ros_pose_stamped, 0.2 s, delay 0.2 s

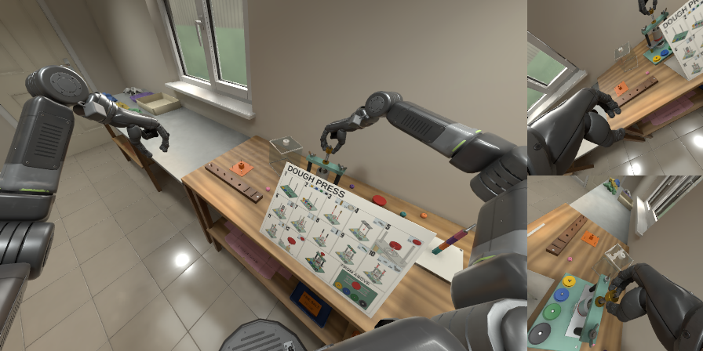R 558 -415 260, 0 0 -100, 91 42 1, 18, tips 15 30 124, 24 63 125, 6 63 125, -10 42 56, -22 42 51. L 587 175 338, 0 0 -100, -58 82 0, 27, tips 15 -26 125, 24 -68 125, 6 -68 125, -10 -40 66, -21 -39 59. Base. Head -15 42. Camera 76 -23 641, 71 -19 -68, -26 -97 0
right_pose: {position: {x: 0.5582, y: -0.4154, z: 0.2599}, orientation: {x: 0.537, y: 0.843, z: 0.003, w: 0.001}}
right_gripper: {position: 0.0177}
right_thumb: {thumb_x: 0.0149, thumb_y: 0.0305, thumb_z: 0.1240}
right_index: {index_x: 0.0237, index_y: 0.0634, index_z: 0.1252}
right_middle: {middle_x: 0.0057, middle_y: 0.0629, middle_z: 0.1253}
right_ring: {ring_x: -0.0101, ring_y: 0.0425, ring_z: 0.0559}
right_little: {little_x: -0.0218, little_y: 0.0418, little_z: 0.0510}
left_pose: {position: {x: 0.5872, y: 0.1746, z: 0.3381}, orientation: {x: -0.302, y: 0.953, z: -0.001, w: 0.001}}
left_gripper: {position: 0.0270}
left_thumb: {thumb_x: 0.0145, thumb_y: -0.0259, thumb_z: 0.1249}
left_index: {index_x: 0.0236, index_y: -0.0675, index_z: 0.1254}
left_middle: {middle_x: 0.0059, middle_y: -0.0683, middle_z: 0.1249}
left_ring: {ring_x: -0.0102, ring_y: -0.0400, ring_z: 0.0660}
left_little: {little_x: -0.0212, little_y: -0.0393, little_z: 0.0593}
base: {forward: 0.0000, left: 0.0000, turn_left: 0.000}
head: {pan: -0.261, tilt: 0.734}

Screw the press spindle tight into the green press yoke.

right_pose: {position: {x: 0.5565, y: -0.4154, z: 0.2558}, orientation: {x: 0.537, y: 0.843, z: 0.011, w: 0.011}}
right_gripper: {position: 0.0028}
right_thumb: {thumb_x: 0.0169, thumb_y: 0.0497, thumb_z: 0.1176}
right_index: {index_x: 0.0219, index_y: 0.0528, index_z: 0.1216}
right_middle: {middle_x: 0.0056, middle_y: 0.0539, middle_z: 0.1219}
right_ring: {ring_x: -0.0106, ring_y: 0.0420, ring_z: 0.0564}
right_little: {little_x: -0.0211, little_y: 0.0409, little_z: 0.0516}
left_pose: {position: {x: 0.5871, y: 0.1746, z: 0.3382}, orientation: {x: -0.302, y: 0.953, z: -0.001, w: 0.001}}
left_gripper: {position: 0.0269}
left_thumb: {thumb_x: 0.0146, thumb_y: -0.0260, thumb_z: 0.1249}
left_ring: {ring_x: -0.0103, ring_y: -0.0399, ring_z: 0.0660}
left_little: {little_x: -0.0215, little_y: -0.0393, little_z: 0.0586}
base: {forward: -0.0001, left: 0.0000, turn_left: 0.000}
